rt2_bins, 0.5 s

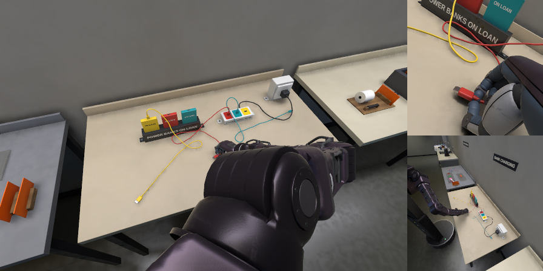R 236 -475 1, 31 20 -93, 86 -48 18, 0, tips 15 32 88, 16 42 89, 5 36 59, -8 34 52, -17 33 48. Base. Head -61 53. Camera 84 -69 718, 29 -53 -80, -88 -48 0

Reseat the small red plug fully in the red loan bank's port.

0 128 128 128 128 128 128 255 127 125 130 127 136 132 128 128 132 127 128 130 128 128 131 128 128 128 128 128
